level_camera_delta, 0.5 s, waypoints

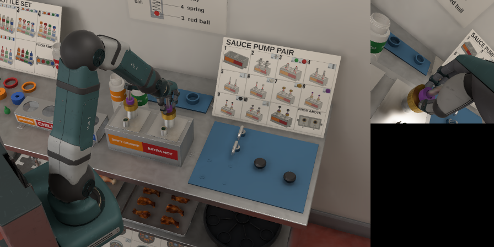R -96 1161 1225, 0 100 0, 49 0 87, 21, tips 15 28 125, 22 66 125, 4 64 126. Base. Camera 1350, -2 71 70, 100 3 0

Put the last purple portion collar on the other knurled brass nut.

R500503501500500500485t501502500i500499500m500498499 B500500500
